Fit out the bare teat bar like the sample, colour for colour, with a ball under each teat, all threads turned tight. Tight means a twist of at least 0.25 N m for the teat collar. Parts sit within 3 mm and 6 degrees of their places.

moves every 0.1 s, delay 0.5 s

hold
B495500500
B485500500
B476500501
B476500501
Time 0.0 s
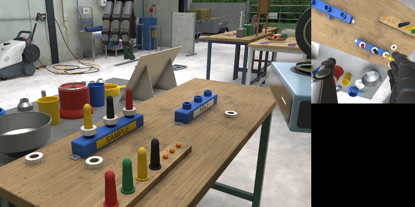C518 R473519501500600500479500402152t500408676i530590678m500590678r470590678e570394472

B486500500
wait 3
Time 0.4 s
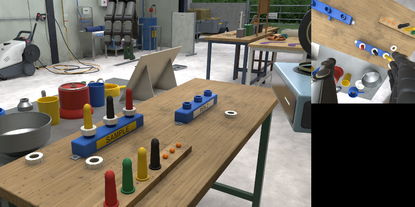C518 R478519500500600500479500402152t500408676i530590678m500590678r470590678e575394471

hold
hold
hold
Ri500502499r500502499
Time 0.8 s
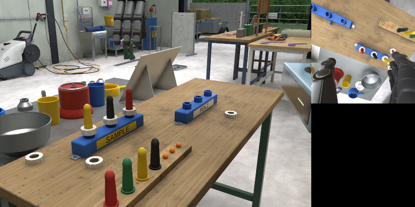C518 R481520499500600500480500402152t500408676i530590678m500590678r470590678e579394470

Ri500511495r500511495
Ri500517491r500517491
Ri500523487r500523487
Ri500521487r500521487
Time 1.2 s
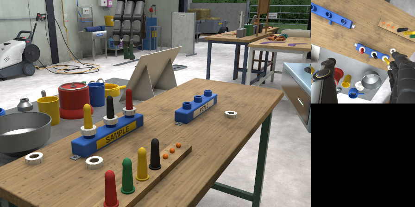C518 R482519499500600500479500402152t500408676i530590678m500590678r470590678e579394470

Ri500518487r500518487
Ri500511491r500511491
hold
hold
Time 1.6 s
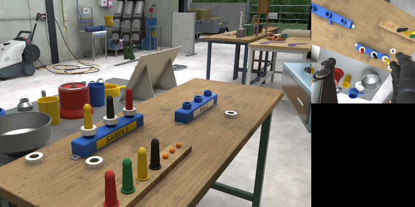C518 R482519499500600500479500402152t500408676i530606670m500590678r470606670e579394470

R502503497t500504500m500497500
R505507494500501500500t500507500m500493500
R508513489500505500500t500510500m500491500
R511518486500510500500t500510500m500490500
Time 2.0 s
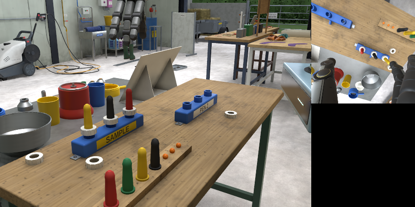C518 R482519499500600500479500402152t500407676i530624658m500590678r470624658e579394470

R513523482500517500500t500510499m500490499
R515525480500524500500t500508499m500489499
R516526478500528500500t500507500m500490500
R517527479500530500500t500506500m500490500
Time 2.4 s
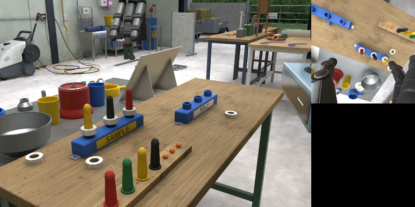C518 R483522497500600500477500403146t500414676i530625657m500583679r470625657e579394469

R517527479500530500500t500507500m500489500
R516527479500530500500t500507500m500488500
R516526478500530500500t500508500m500488500
R516527478500530500500t500508500m500489500
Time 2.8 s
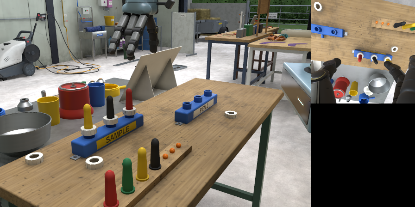C518 R489532489500600500448500415122t500425676i530625657m500570678r470625657e579393466

R516527479500530500500t500509500m500489498
R516527479499530500500t500509500m500489493
R516526479499530500500t500509500m500488488
R517526479500530500500t500509500m500489485
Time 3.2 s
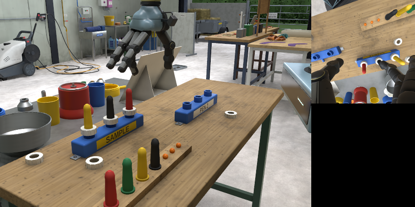C518 R496543480500600500417500444101t500432676i530625657m500556678r470625657e577393463

R516526479500530500500t500509500m500490489
R516527479500530500500t500509497m500490494
R515527480500530500500t500510492m500490498
R515528480500528500500t500511487m500494499
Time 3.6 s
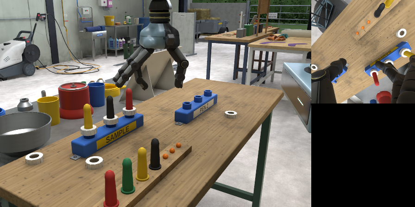C518 R503554472500600500401500484076t500441676i530625657m500541671r470625657e573394460

R513529482500522500500t500511484m500494499
R511530485500515500500t500510488m500496500
R508528490500508500500t500509493
R505524494t500507498
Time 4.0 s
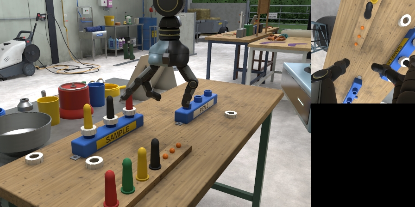C518 R510566464500600500404500527053t500453674i530625657m500529661r470625657e566396455

R503518498t500506500
R501512499t500505501
R500506500t500502500m500499499
Rt500503499i500497502m500496498r500497502
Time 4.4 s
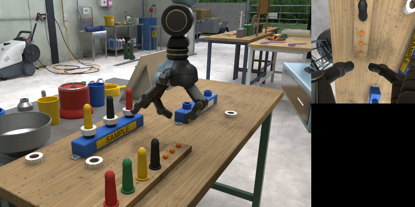C518 R514578458500600500413500549033t500466657i530625657m500523660r470625657e556401452

Rt500502500i500501500m500501500r500501500
Rt500501500i500501500m500499500r500501500
Rt500502500i500498502m500497499r500498502
Rt500502501i500500501m500501501r500500501
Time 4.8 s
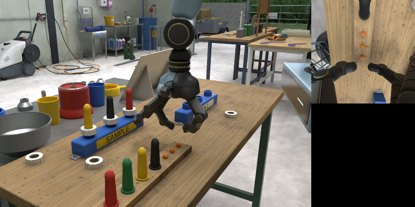C518 R515583457500600500413500550027t500472658i530625657m500522660r470625657e550404452

Ri500500499m500502501r500500499
Ri500503497r500503497
R501501500
R502508498
R502516496
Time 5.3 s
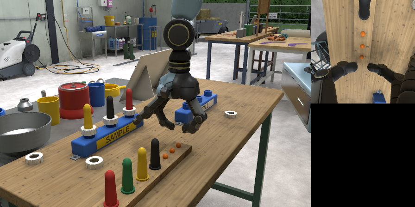C518 R515583457500600500413500549022t500474657i530623659m500520659r470623659e550404452

R501520496
R500519498
R501517500
R501516500
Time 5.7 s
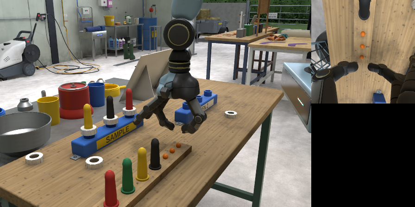C518 R515584457500600500413500549024t500475658i530625657m500522660r470625657e549405452

R500512500
R500508500
R500504500
R500503500
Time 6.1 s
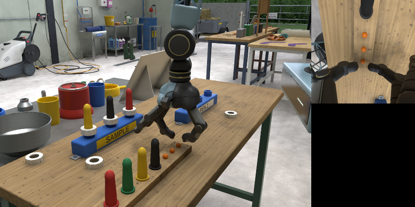C518 R515591456500600500413500549024t500475658i530625657m500522660r470625657e541410453

hold
hold
Rt500503500m500497500
Rt500505500m500495500
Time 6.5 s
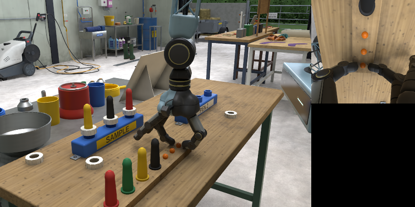C518 R516596456500600500413500549023t500475658i530625657m500522660r470625657e537413453

hold
Rm500496501
Rt500503501m500496501
Rm500496501
Rt500503500m500499500
Rt500499500
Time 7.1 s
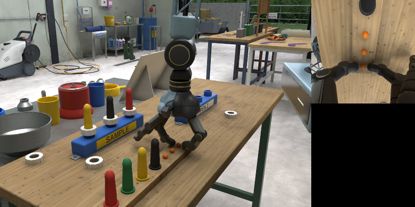C518 R516596456500600500413500549018t500478657i530625657m500519659r470625657e537413454

Rt500501499i500497503m500497499r500497503
Ri500493506r500493506
R500499500i500493506r500493506
R500495500i500493506r500493506
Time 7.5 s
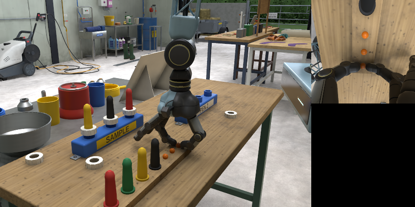C518 R515596456500600500413500549012t500481658i530625657m500516660r470625657e537413454

R501488501i500493505m500497499r500493505
R502481504
R504476512t500502500i500498501r500498501
R506475523i500496502m500497499r500496502
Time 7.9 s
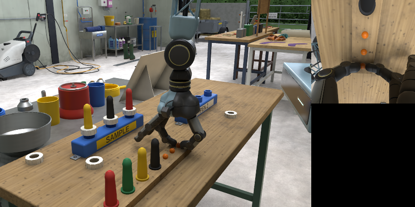C518 R515596456500600500413500549011t500481657i530619662m500515660r470619662e537413454

R510477535i500495503r500495503
R513481544
R514484550500501500500
R515486552
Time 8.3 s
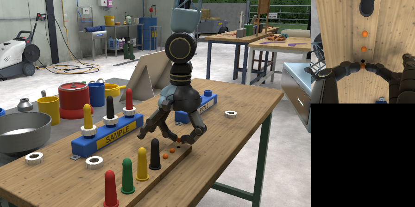C518 R516589458500600500413500549011t500481658i530613666m500515660r470613666e545408454

R515487553
R516488553
R515488553
R516487553500501499500
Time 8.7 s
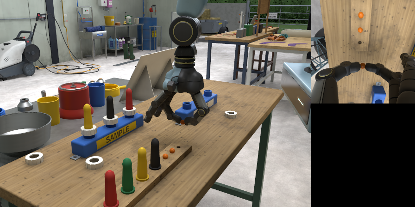C518 R521581474500600500413500550011t500481658i530608669m500515660r470608669e556402464

R515487553
R516487553501501500500
R515487553501501500500
R516487553
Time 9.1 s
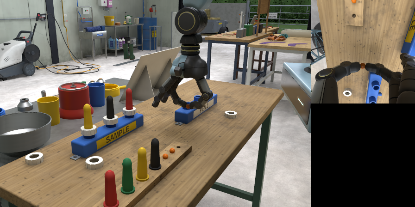C518 R526576496500600499413500550011t500481658i530608669m500515660r470608669e566400476

R515489552
R515490550501501500500
R513495545
R512501539
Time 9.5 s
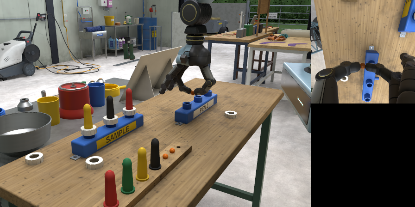C518 R532570518500600499414500551011t500481658i530608669m500515660r470608669e575399484

R508510529
R505517517
R502518507
R501515502
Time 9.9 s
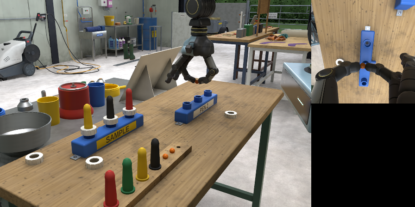C518 R538566538500600500415500552011t500481658i530608669m500515660r470608669e580401491

R500509500
hold
hold
hold
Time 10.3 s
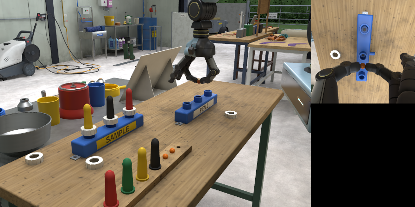C518 R540572547500600500415500552011t500481658i530608669m500515660r470608669e578405499

hold
hold
R500510500
R500519499
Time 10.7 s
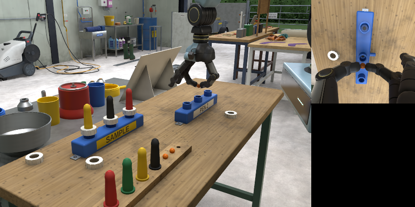C518 R540574547500600500415500552011t500481658i530608669m500515660r470608669e577406500

R500522499
R500517500
R500510500
R500507500
hold
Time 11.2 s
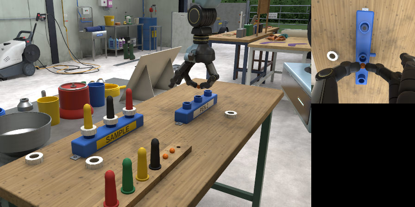C518 R540578547500600500415500552011t500481658i530608669m500515660r470608669e575408503

R501502499
R500500500
R500500500
hold
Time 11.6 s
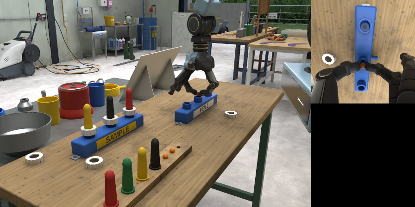C518 R540583547500600500415500552011t500481658i530608669m500515660r470608669e572411506

hold
Rt500501499m500498499
R500499500t500501500m500499500
Rt500499500m500501500
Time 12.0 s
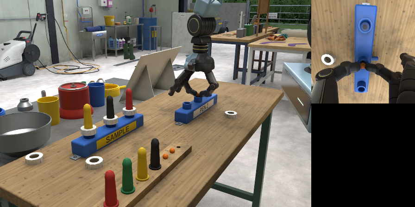C518 R540584547500600500415500552011t500481658i530608669m500515660r470608669e572411506

hold
Rt500498500m500501500
Rt500498500m500502500
Rt500495500i500501499m500505500r500501499
R500499500i500509494m500506500r500509494
R500494500i500512492r500512492
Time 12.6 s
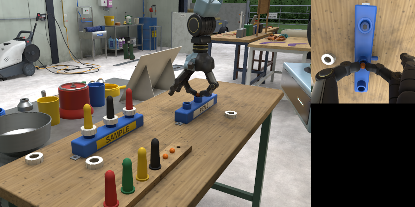C518 R540583547500600500415500552012t500481658i530608669m500516660r470608669e572411506

R500489498i500511492r500511492
R498483493i500508493r500508493
R495481485i500506495r500506495
R491483473
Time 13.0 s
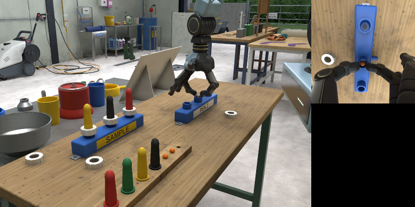C518 R540583547500600500415500552018t500478658i530608669m500519660r470608669e572411506

R488489462
R485495453
R483499448
R482502445499499500500
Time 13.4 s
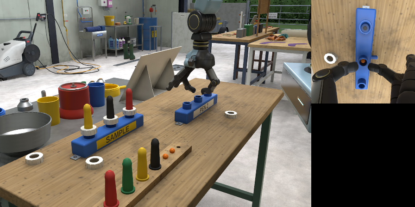C518 R539578545500600500415500552024t500475658i530621660m500523660r470621660e575407501

R482502445
R482502446e489496477
R483502446e488497476
R483502445e487497474
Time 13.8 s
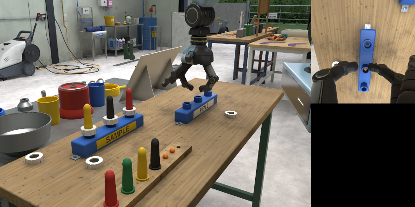C518 R535574529500600501415500552024t500475658i530625657m500523660r470625657e572403489

R482502445500499500500e486498472
R483502445e487499472
R483502446e487500472
R482502446e487500471
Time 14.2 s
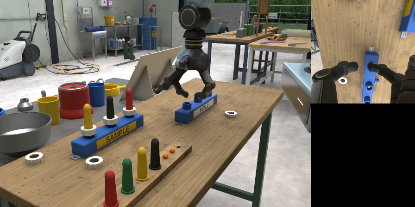C518 R528575507500600500414500551024t500475658i530625657m500523660r470625657e567401478

R482502446499499500500e487501471
R483503447
R484505449
R486508455
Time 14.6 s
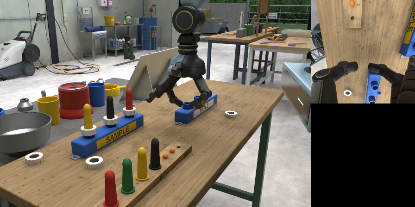C518 R522576484500600501414500551024t500475658i530625657m500523660r470625657e561400466

R488512463
R492517475
R495519485
R498517493
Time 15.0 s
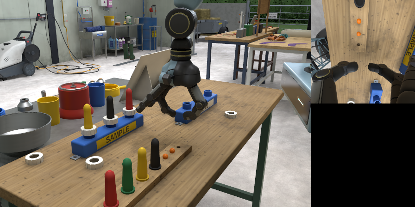C518 R515577462500600501413500550024t500475658i530625657m500523660r470625657e556401453

R500512498
R501506500
R501502501
hold
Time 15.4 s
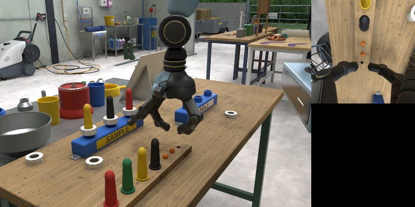C518 R511583448500600500413500550024t500475658i530625657m500523660r470625657e548405446

hold
hold
R499508500
R499516500
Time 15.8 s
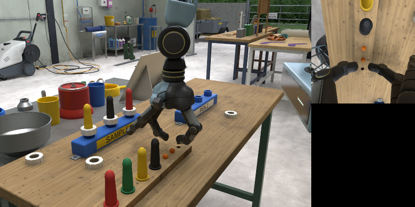C518 R511587447500600500413500550024t500475658i530625657m500523660r470625657e544408446

R499520501
R500516501
R500511500
R500508500
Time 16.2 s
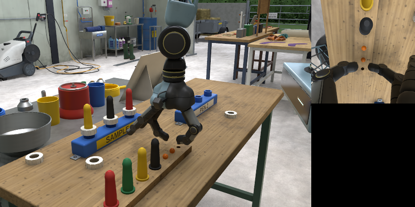C518 R511588447500600500413500550024t500475658i530625657m500523660r470625657e543408446

R500505500
R500503500
hold
hold
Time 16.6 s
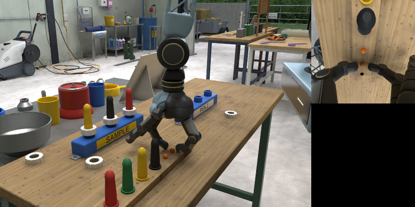C518 R511595447500600500413500550024t500475658i530625657m500523660r470625657e537413447

Rt500503500m500497500
Rt500505500m500496500
hold
Rm500496501
Rt500503501m500496501
Rm500496501
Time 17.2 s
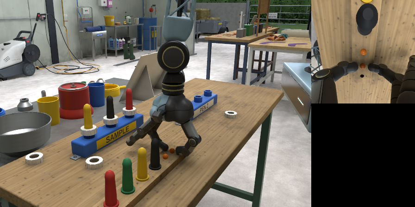C518 R510596447500600500413500550024t500475658i530625657m500522660r470625657e536414447

Rt500503501m500496501
Rt500503500m500496500
Rt500500499m500499499
Rt500500499i500496503m500498499r500496503
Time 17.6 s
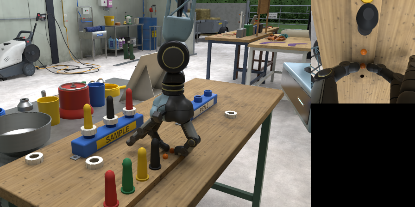C518 R510596447500600500413500550015t500480657i530625657m500518659r470625657e536414447

R500500500i500494505m500498499r500494505
R500495500t500501500i500493506m500497500r500493506
R501487502t500502500i500492506r500492506
R502479505i500492506m500497499r500492506
